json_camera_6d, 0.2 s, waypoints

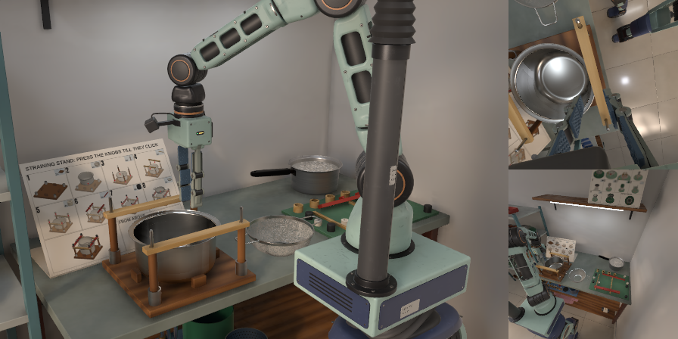R -143 56 1225, -2 95 31, 58 26 -77, 39. Base. Camera 1551, 1 -95 -32
{"arm": {"position": [-0.143, 0.056, 1.225], "rotation": [0.816, -0.165, 0.554, 0.577, 0.259, -0.774], "gripper": 0.039}, "base": [0.000, 0.000, 0.000]}

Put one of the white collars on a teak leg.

{"arm": {"position": [-0.107, 0.044, 1.265], "rotation": [0.817, -0.170, 0.551, 0.577, 0.254, -0.776], "gripper": 0.039}, "base": [0.000, 0.000, 0.000]}
